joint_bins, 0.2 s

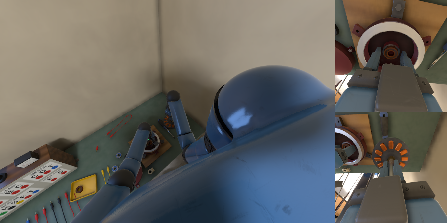R joints 22 5 106 0 -111 -33, 431 -358 194, 0 0 -100, 19 -98 -1, 16. L joints -46 30 44 0 -74 45, 435 -147 56, 0 0 -100, -1 -100 0, 56. Torso joints 817. Base. Camera 88 -46 951, 44 -35 -83, -62 -78 0

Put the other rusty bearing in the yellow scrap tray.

128 128 128 128 128 128 22 128 130 121 128 132 128 152 128 128 128 128
